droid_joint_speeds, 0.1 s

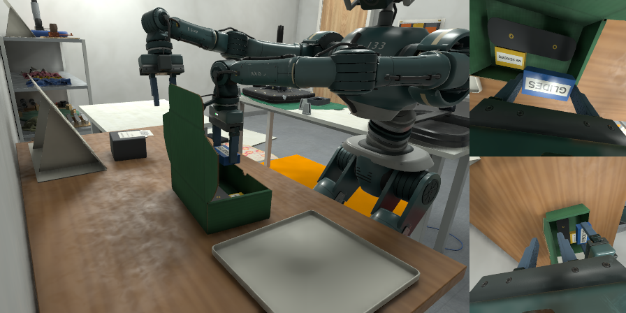R joints 96 21 -81 43 -80 95 -66, 625 -178 241, 0 26 -97, -100 0 0, 37. L joints 90 1 -95 66 93 -85 65, 504 -51 118, -1 -1 -100, 0 -100 1, 88. Torso joints 358. Base. Camera 859 676 399, -44 -83 -34, -89 46 3

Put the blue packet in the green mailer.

[0.00, 0.02, 0.00, 0.06, 0.00, 0.00, 0.03, 0.66, -0.25, -0.03, -0.10, -0.11, -0.18, 0.20, -0.05, 0.29, 0.000, 0.000, 0.000, 0.00]
